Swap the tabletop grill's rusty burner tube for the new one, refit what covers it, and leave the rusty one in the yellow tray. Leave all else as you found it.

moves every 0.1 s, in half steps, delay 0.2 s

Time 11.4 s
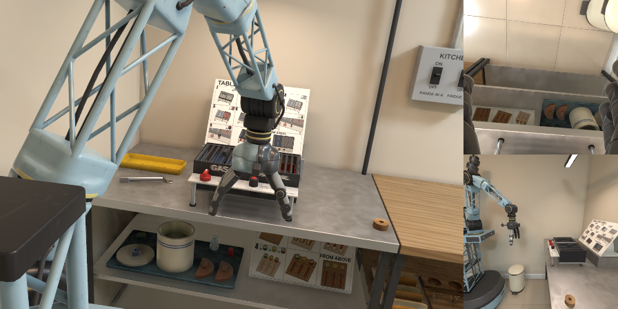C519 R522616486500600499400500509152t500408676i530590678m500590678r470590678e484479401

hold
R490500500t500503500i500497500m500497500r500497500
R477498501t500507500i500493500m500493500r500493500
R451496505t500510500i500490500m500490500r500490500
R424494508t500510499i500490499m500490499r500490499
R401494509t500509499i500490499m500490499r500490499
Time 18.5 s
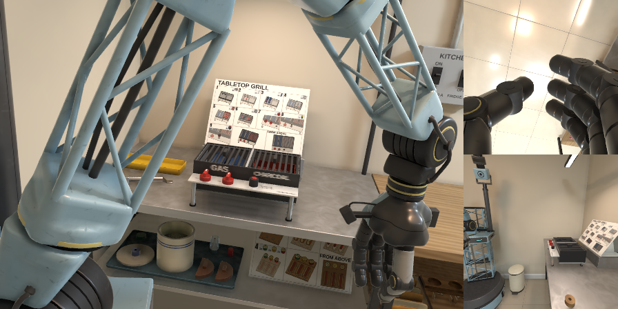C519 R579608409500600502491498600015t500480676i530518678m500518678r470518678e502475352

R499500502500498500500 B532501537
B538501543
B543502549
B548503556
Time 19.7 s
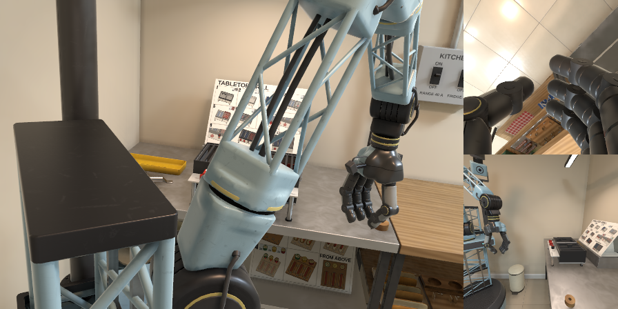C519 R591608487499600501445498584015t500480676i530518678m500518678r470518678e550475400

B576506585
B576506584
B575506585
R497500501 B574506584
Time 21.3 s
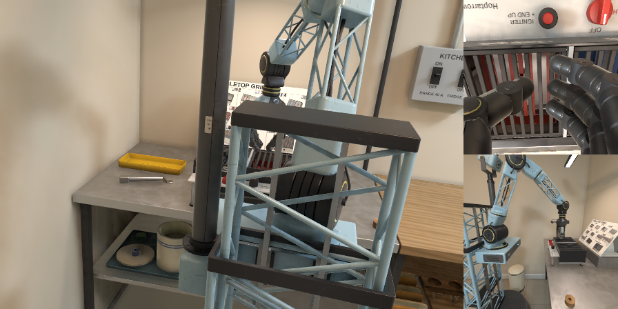C519 R533609600499600500402499521015t500480676i530518678m500518678r470518678e565475511

R503498499 B513501512
B506501506
hold
R501500498
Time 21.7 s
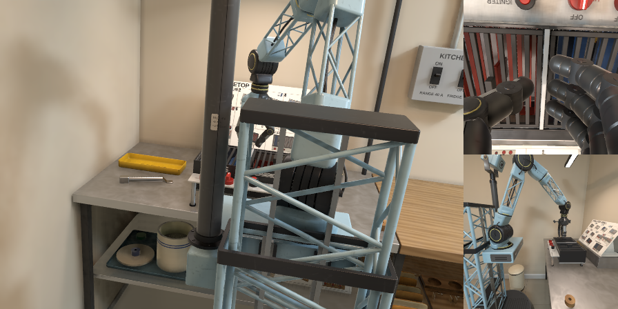C519 R527609606499600500401499516015t500480676i530518678m500518678r470518678e564475517

hold
hold
hold
hold
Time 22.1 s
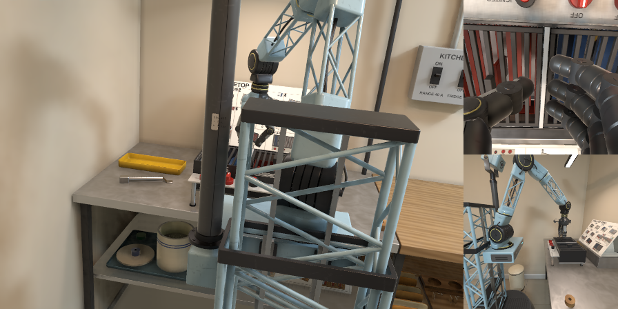C519 R527609606498600500401498515015t500480676i530518678m500518678r470518678e564475517

hold
hold
R486500503 B500500500
R469500506
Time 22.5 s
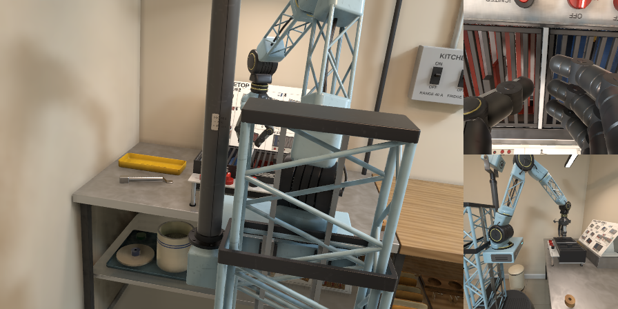C519 R527609606498600500401498515015t500480676i530518678m500518678r470518678e564475517

R450502509
R440502512
R436506512
R436508512
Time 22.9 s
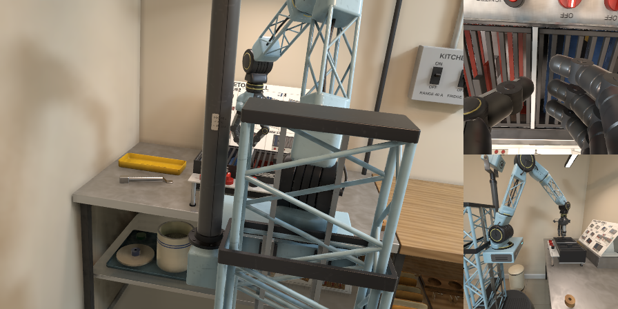C519 R518609608499600500401499515015t500480676i530518678m500518678r470518678e561476521

R436514512
R440520512
R455526508
R472528505
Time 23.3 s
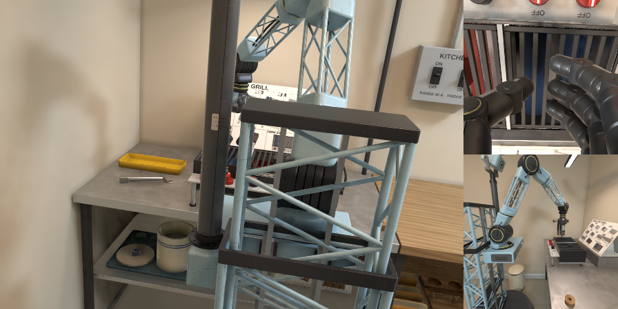C519 R506612610499600500401499515015t500480676i530518678m500518678r470518678e558479528

R489518502
hold
R501500498
hold
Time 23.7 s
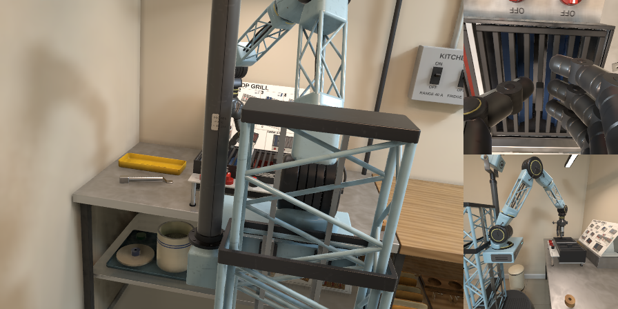C519 R502616611499600500401499515015t500480676i530518678m500518678r470518678e556481531

hold
R502502511
R505506525
R506516543
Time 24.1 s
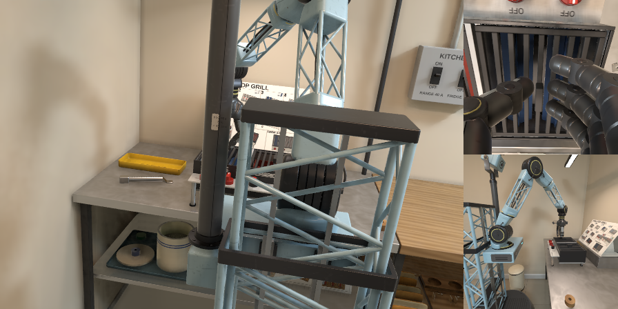C519 R502615611499600500401499515015t500480676i530518678m500518678r470518678e556481532

R508522552
R506528541
R504530522
R501528506
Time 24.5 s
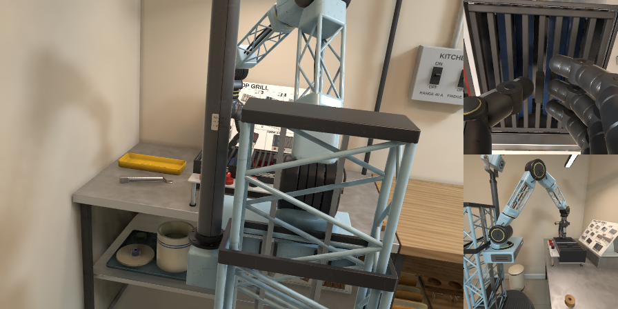C519 R503619619499600500401499515015t500480676i530518678m500518678r470518678e557486540

R500522500
R500514500
hold
hold
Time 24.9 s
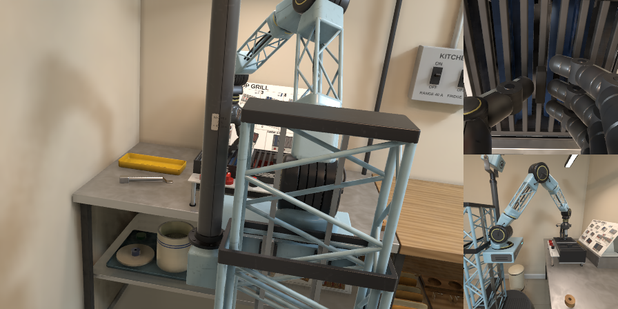C519 R504624621499600500401499515015t500480676i530518678m500518678r470518678e557488542

R500502500t500503501i500496500m500496500r500496500
R500500500t500504501i500495500m500495500r500495500
Rt500504500i500494500m500494500r500494500
Rt500506500i500494500m500499500r500494500
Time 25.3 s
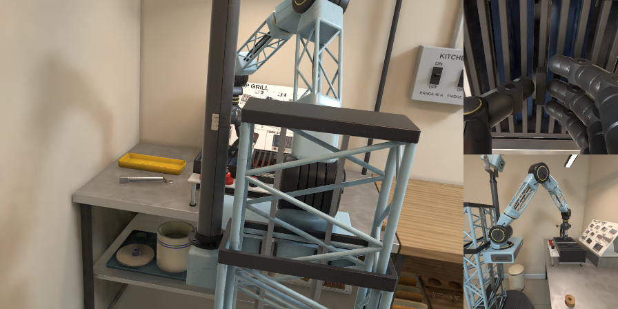C519 R504624621499600500401499515011t500481676i530515678m500516679r470515678e557487542

Rt500501500i500494500r500494500
Ri500494500m500500499r500494500
Rt500510496i500496498m500491497r500495498
Rt500521490i500492495m500486495r500492495
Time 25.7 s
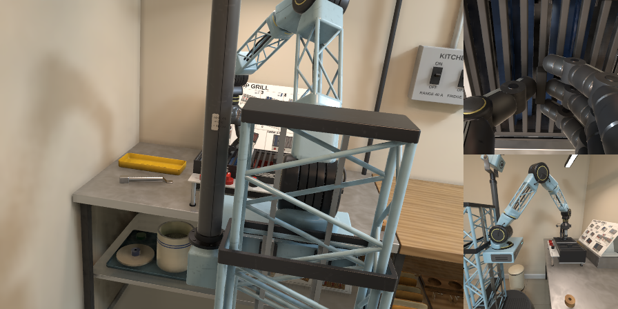C519 R503624621499600500401499515009t500483677i530509679m500515678r470509679e557487542

Rt500528485i500488493m500483494r500487493
Rr500489494
Ri500491496m500482493r500492496
Ri500496499m500481493r500496499
Ri500497499m500481492r500497499
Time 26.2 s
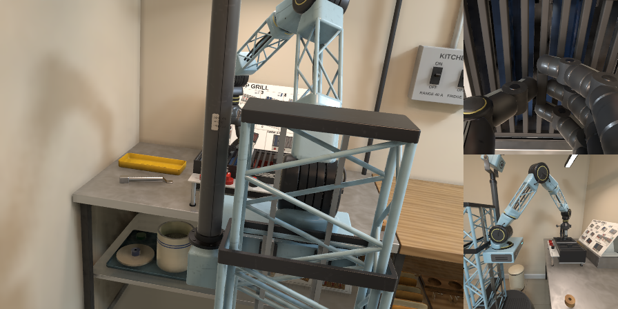C519 R504624621499600500401498515005t500486675i530503675m500515678r470503675e557488542

R498496499
R498490499
R498482499501500506500
R500474500502500511500i500497499m500479491
R504470501501500516500
R504470501503500517500
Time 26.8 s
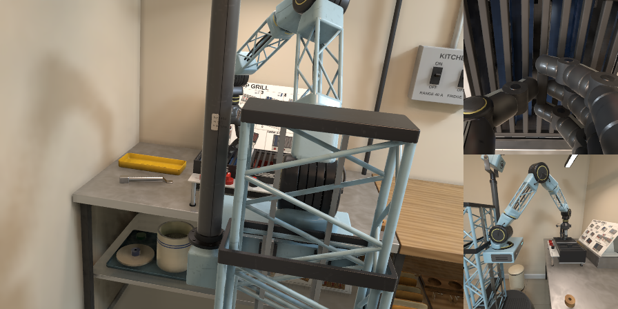C519 R503622621495600501401495515005t500487675i530503675m500516679r470503675e559487540

R510464500503500514500m500477490
R519458496
R542462492
R568470489m500476489
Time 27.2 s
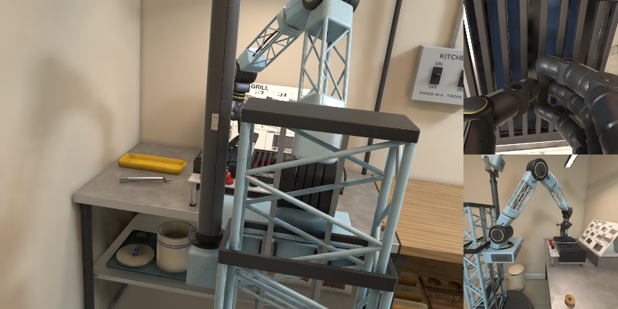C519 R504617621487599502402487515005t500487675i530503676m500516679r470503675e564484536

R597476487
R613482484
R621490484
R622494482
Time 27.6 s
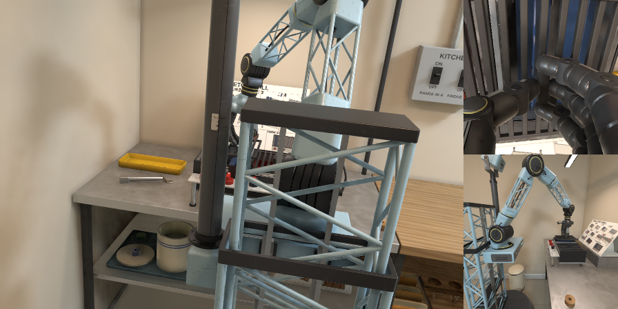C519 R522612618486599502402486515005t500488674i530503676m500516679r470503675e570480528

R622494482i500497499m500475488r500497499
R621494479
R622494482
R622494482
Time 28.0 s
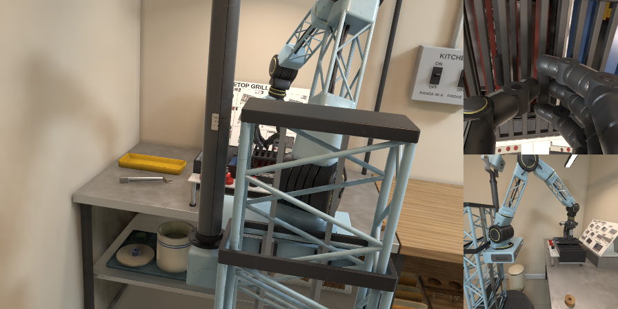C519 R543612615486599502402486515005t500488674i530503676m500516679r470504676e578478520

R622494482e541500472
R623494480
R625496482i500498499m500474487r500498499
R622498482
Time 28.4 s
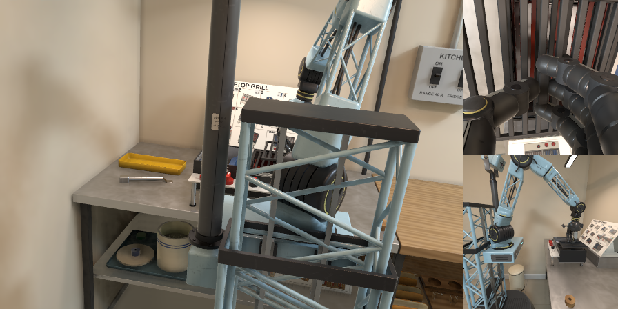C519 R570612611486599502402485515005t500488674i530503676m500516679r470504676e586478514

R616502483
R615506482
R598514485
R573522490501500498500
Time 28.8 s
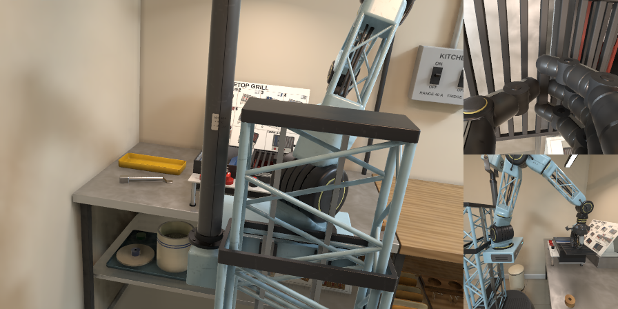C519 R591613608485599502402485515005t500488674i530503676m500516679r470504676e594479511

R541536494i500499500m500473487r500498500
R519548496
R504566498
R498586499t500524488m500472486
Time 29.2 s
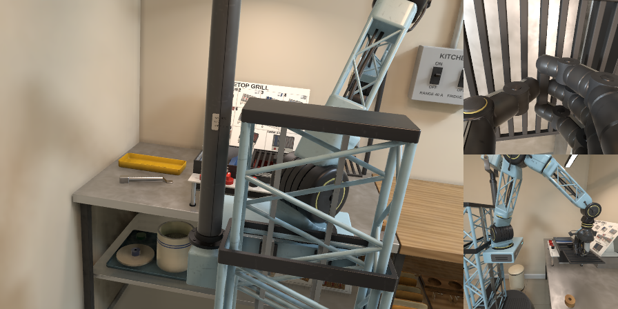C519 R605621606486599502402486515005t500488674i530504676m500516679r470504676e601483513

R497604501
R497612501
R498604499
R498588499
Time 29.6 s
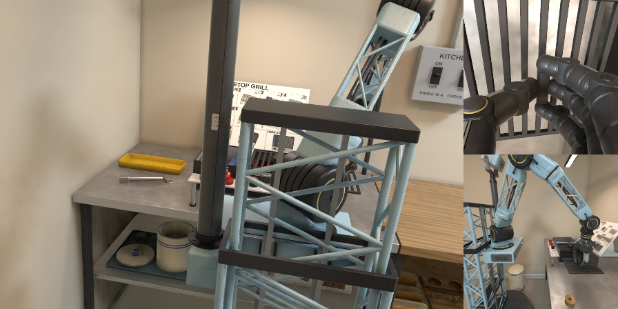C519 R605639606486599502402486515005t500488675i530504676m500516679r470504676e608491524

R500564500m500471485
R498542499
R498518499
R498502499
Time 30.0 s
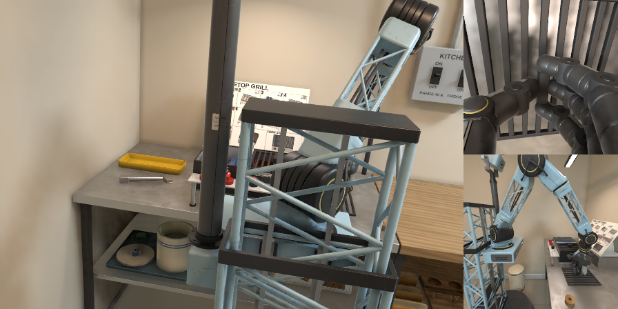C519 R605658606486599502402486515005t500488675i530504676m500516679r470504676e612499532

hold
hold
R500494500
Rt500524487i500499500m500470484r500499500
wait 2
R500500500t500515493i500499500m500481492
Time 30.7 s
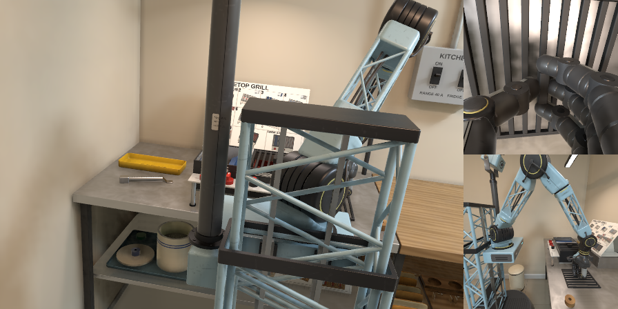C519 R605658606486599502402486515006t500488675i530504676m500517679r470504677e613499532

Rt500503499i500500499m500497499r500500499
Rt500499500i500501500m500501500r500501500
hold
Rt500499499i500502500r500501500
Rt500498500m500500499r500502500
Rt500495500i500506500m500503499r500506500
Rt500489501i500515502m500506499r500515501
Rt500486501i500519502m500507499r500518501
Rt500484502i500521503m500503499r500521502
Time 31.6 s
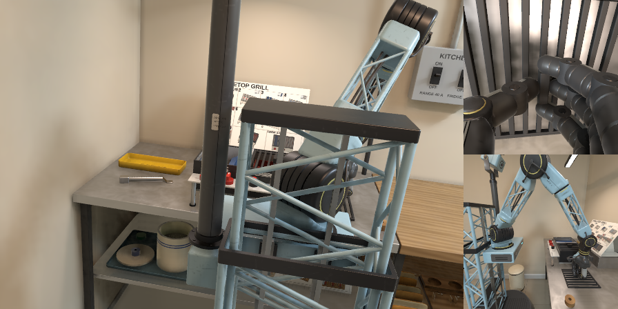C519 R605658606486599502402486515015t500484674i530510676m500522678r470510676e613499533

Rt500486502i500517502m500499500r500517502
Rt500490502i500503501m500497500r500503501
Rt500501501i500496500m500497500r500496501
Rt500506500i500493500r500494500
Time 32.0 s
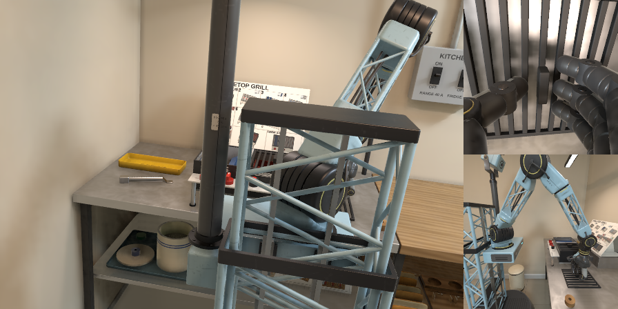C519 R605658606486599502402486515029t500471676i530528678m500523678r470528678e612499533

Rt500507500r500496500
hold
hold
hold
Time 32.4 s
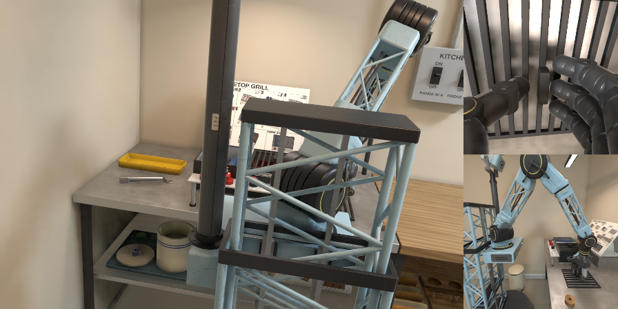C519 R605658606486599502402486515021t500477676i530521678m500522678r470521678e613499533

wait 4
R500496500
R498482499
R498458499
R496420499
R493390500t500499500
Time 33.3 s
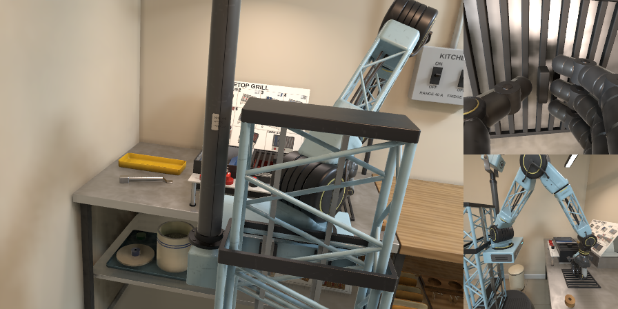C519 R605655606486599502402486515021t500477676i530521678m500522678r470521678e611497530

R483372500
R466372501498498499500
R443380502
R417396504498500496500
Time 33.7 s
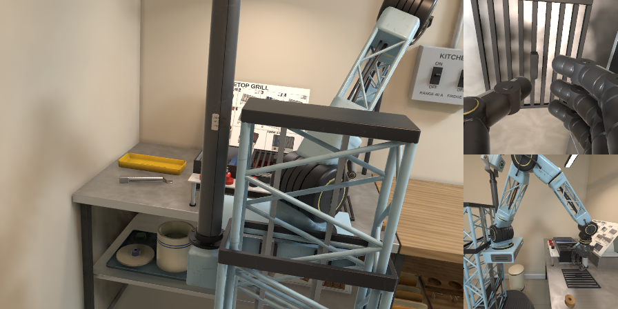C519 R602635606487599503402486515021t500477676i530521678m500521678r470521678e602486518

R393422504498500496500
R374450503499500494500
R367476503498500496500
R364492503499500494500
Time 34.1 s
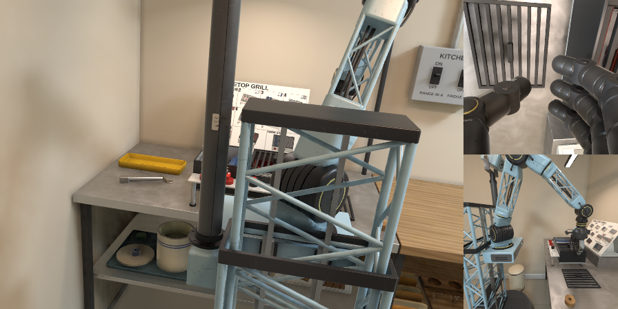C519 R582615607490599502402490515022t500476676i530521678m500521678r470521678e587477512

R361498504499500494500
R360500503499500494500
R360498503498500496500
R361502504498500496500
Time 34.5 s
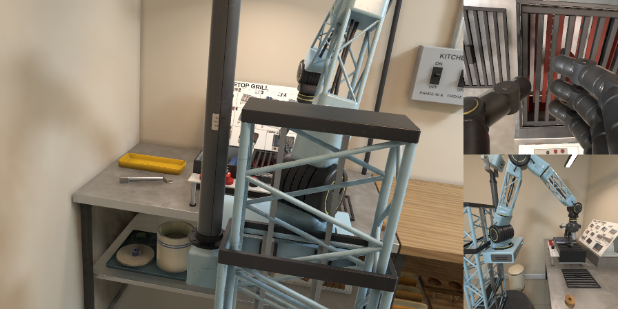C519 R554614607495600502401495515022t500476676i530521678m500521678r470521678e575475515

R361502504499500494500
R365508502499500494500
R374516503499500494500
R397528502
